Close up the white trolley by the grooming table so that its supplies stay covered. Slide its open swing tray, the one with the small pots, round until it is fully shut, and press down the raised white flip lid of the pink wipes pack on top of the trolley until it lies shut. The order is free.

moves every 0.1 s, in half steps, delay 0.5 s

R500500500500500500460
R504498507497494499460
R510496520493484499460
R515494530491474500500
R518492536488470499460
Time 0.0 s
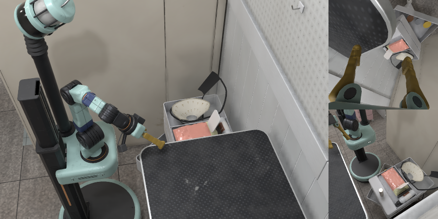C549 R484780459557580516439529574100e414743484

R520492539487466497460
R520494539487466497460
R521496539487466497460
R521498539487466497478
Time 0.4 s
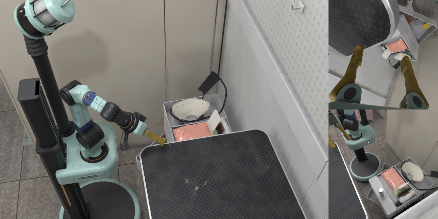C549 R486779462556581518433531568081e414743483

R523502538487466497500
R523504538487466495500
R524508535487468495500
R526510534487468495500
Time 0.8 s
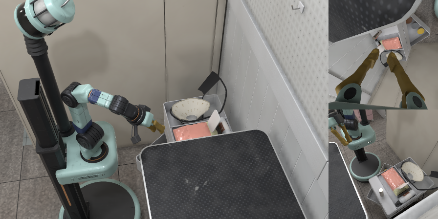C549 R490778470552582523420538546013e415742480

R528512533486466494500
R528514533486466494500
R528516533485468492500
R528516533487468491500
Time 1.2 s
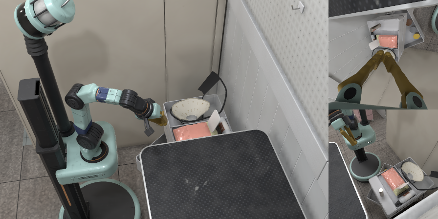C549 R495778479547584527412543521000e419742478

R528518533487468491500
R529520532485468492500
R529520532485468492500
R529520532485470492500
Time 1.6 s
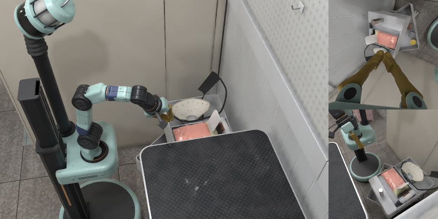C549 R500781486543585529412547494000e425742477

R527522531484470490500
R527522531484470490500
R529522530484470490500
R530522530485468487500
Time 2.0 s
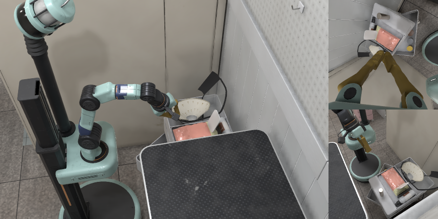C549 R506786493542586529419550468000e431743477

R529524530485468487500
R529524530483470488500
R529524530483472488500
R531522531485472487500
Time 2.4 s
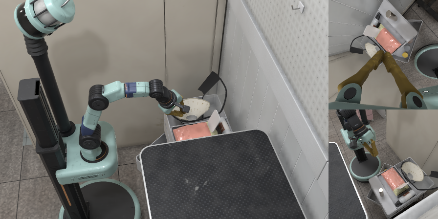C549 R512790500541587528433549445000e437744479

R530522530484470486500
R530524530484470486500
R530524530484472486500
R533524531484472486500
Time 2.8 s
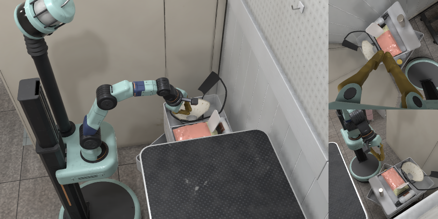C549 R519796507542587526452546425000e443747481

R533524531483472484500
R535524530483472484500
R536524527482474482500
R537522529482474482500
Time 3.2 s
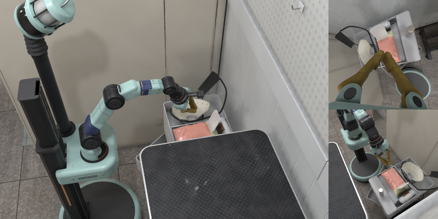C549 R525801513544586525474539412000e449750485

R538522528482474482500
R538522528484474481500
R534520523487478482500
R527514518488482486500
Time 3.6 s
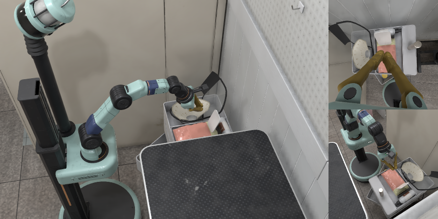C549 R532806520549584524497529404000e455755489

R517506512493490490500
R509502504
hold
R499500498500500500500
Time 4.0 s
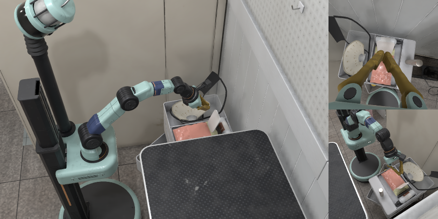C549 R540811526555580523518515403000e460761493

R499500498
hold
R514506502502500495500
R538518505503498487500
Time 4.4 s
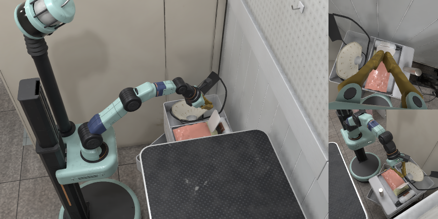C549 R543813528558578523525510404000e462765495

R557530507504498480500
R567538509504498476500
R561538510504498476500
R549536509503498479500
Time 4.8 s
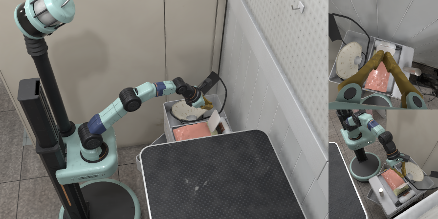C549 R544813528559578523525510404000e462765495

R538534508503498483500
R530532507502498486500
R510524502500498496500
R487510495496498511500
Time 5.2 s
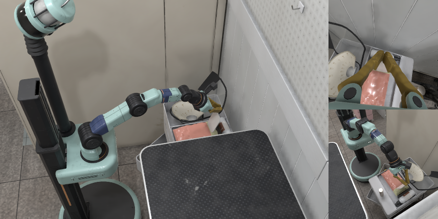C549 R556820530569568526528508404000e467773496

R467498492494498519500
R459496489493500521500
R453496490494500523500
R446500486493500526500
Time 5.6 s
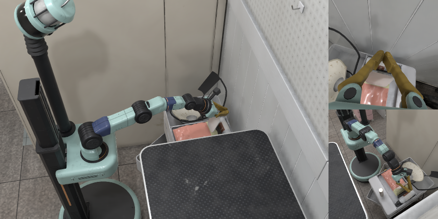C549 R563827532575560528530506405000e471785497

R439510486494502528500
R435522486492502529500
R434534484491500527500
R437542485493500526500
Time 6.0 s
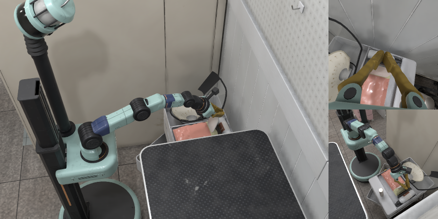C549 R556827530567570526530506405000e470781496

R439550486493500526500
R442556486494500523500
R454552489494500519500
R470544493495500512500
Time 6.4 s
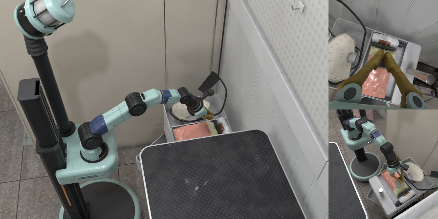C549 R543830527552583521528506404000e467772496

R482538495496500506500
R489532496
R495522498501500502500
R495518498
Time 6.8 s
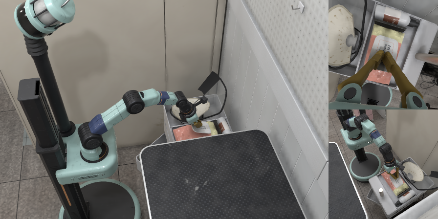C549 R531840524537591517527506404000e465769495

hold
hold
R487484497498498501500
R473456495497494499500
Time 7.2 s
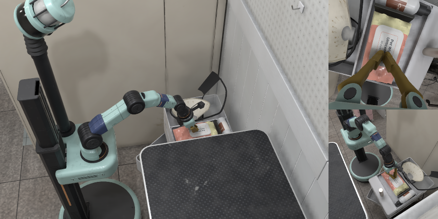C549 R528846523535593515527505404000e465770496

R447444497498490496500
R420458497498488501500
R404490501496486504500
R401520502495486507500
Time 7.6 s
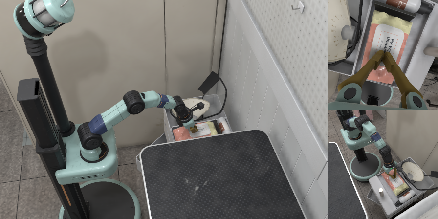C549 R527847523534593515527506404000e465770496

R403544502496486509500
R407560502496486511500
R413570501496486511500
R419576498498486510500
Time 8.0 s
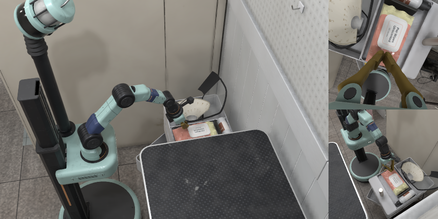C549 R514838522533593516534504406000e456758494

R422578496497488508500
R423578494496488509500
R422576492494488510500
R421576490495486512500
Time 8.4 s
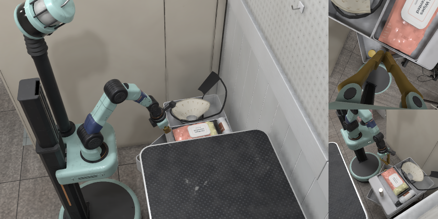C549 R494848522527595515543503410000e450753495

R419574485493486513500
R420570479492486515500
R434558479493488513500
R449542483495490512500
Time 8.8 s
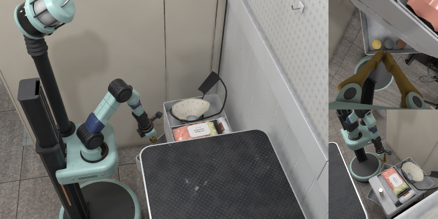C549 R478865520520597515551503414000e453759501

R472522489
R492506497499498503500
R500500500
hold
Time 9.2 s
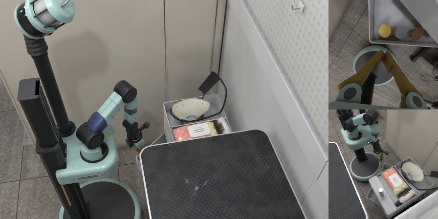C549 R461881517510599510559503419000e456770510

hold
R500510500e500510500
R500526500e500526500
R500540500e500542500
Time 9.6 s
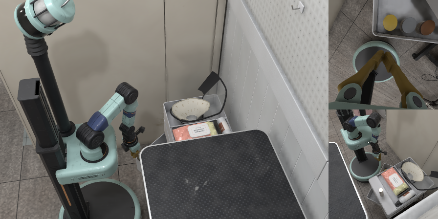C549 R456885515506599509562503421000e456776514

R500550500e503550501
R500554500e504554503
R500546500e503548501
R500536500e499536498
R500522500e496520496
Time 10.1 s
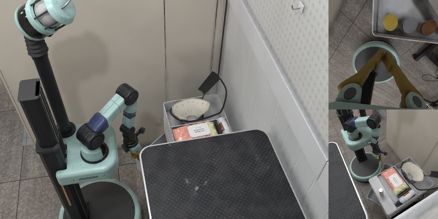C549 R456888515506599509562503421000e456778514

hold
hold
hold
hold
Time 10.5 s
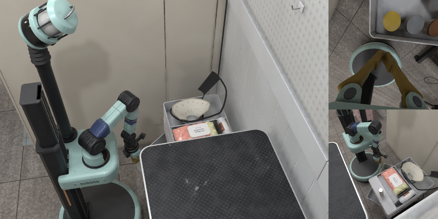C549 R456899515506599509562503421000e457789514

hold
R496528496499500503500
R491558496497498504500
R494568501499500503500
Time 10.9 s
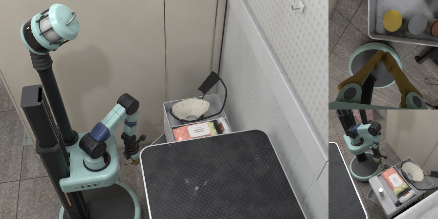C549 R456901515506599509562503421000e456792514

R500562509
R508548516503502496500
R513532522506504495500
R519520529508506494500
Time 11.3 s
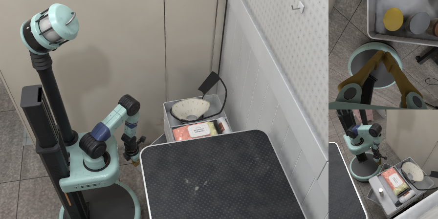C549 R455905514505600508562504421000e457794514

R521512539508506494500
R524506553510506493500
R527502563513508491500
R531500567513510491500
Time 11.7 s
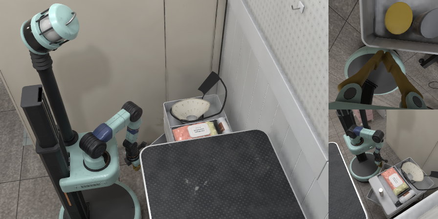C549 R456917517506599509561504421000e458808517

R533498566513512491500
R535498565516514492500
R538498564516514492500
R542498562517514494500
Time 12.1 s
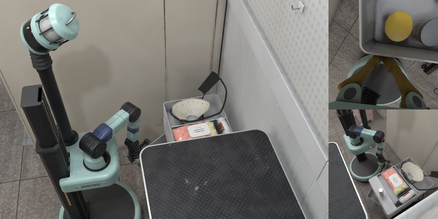C549 R460920526511598515558506419000e457811519

R544498561519516493500
R545498560519516493500
R546500557519516493500
R549500554521516492500
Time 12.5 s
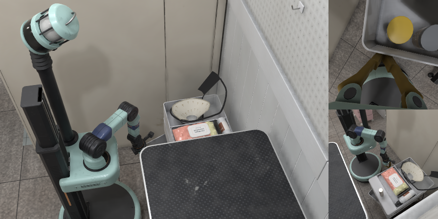C549 R468920541519595524550512414000e453812522

R551498548521514492500
R544498539518512491500
R531498527514510493500
R524498517511508495500
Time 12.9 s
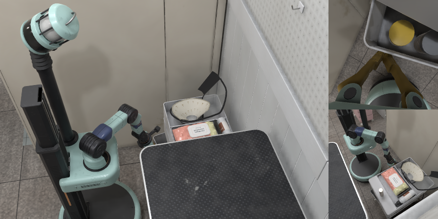C549 R477920554526591533541521411000e453817522

R520498513510508497500
R513500507
R505500502504502498500
R503500501
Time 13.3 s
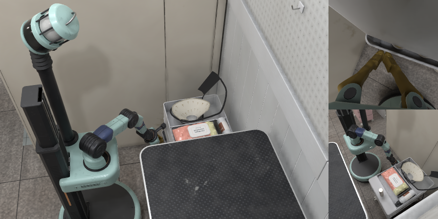C549 R486919563535584542533531411000e453823521

hold
R497498499498500501500
R475494495494500505500
R451488491490498512540
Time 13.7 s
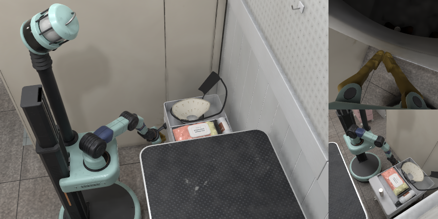C549 R490919566538581545530535411000e453826520

R436478492489496514540
R429472493489496514540
R437472495493496513540
R454476496494496510540
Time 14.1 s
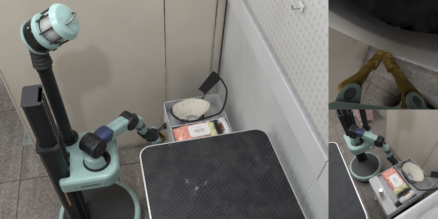C549 R489919566538581544529535411000e453826520

R475486499496498506540
R491494500499500503540
R498500501500500500540
R498500501500498500519
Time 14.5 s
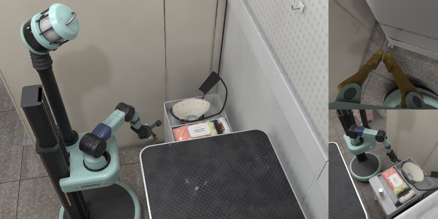C549 R476914564530587539528531409011e449816524

hold
hold
hold
hold
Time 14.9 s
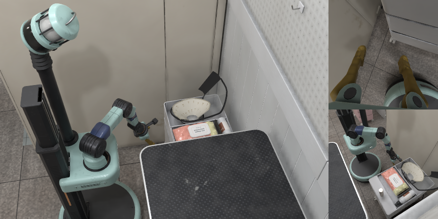C549 R471911564527589538528530409089e447811526

hold
hold
hold
hold
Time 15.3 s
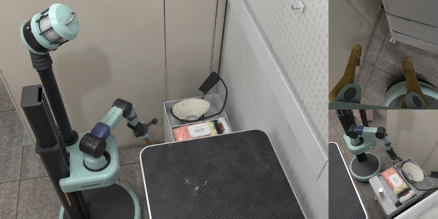C549 R471911564526589538529530409100e447811526

hold
hold
hold
hold
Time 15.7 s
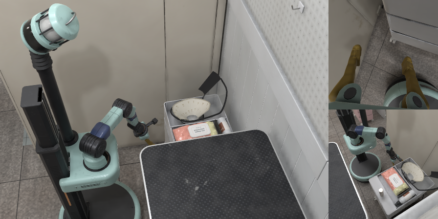C549 R471911564526589538529530409100e447811526

hold
hold
hold
hold
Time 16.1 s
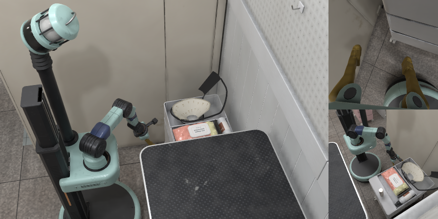C549 R471911564526589538529530409100e447811526

done
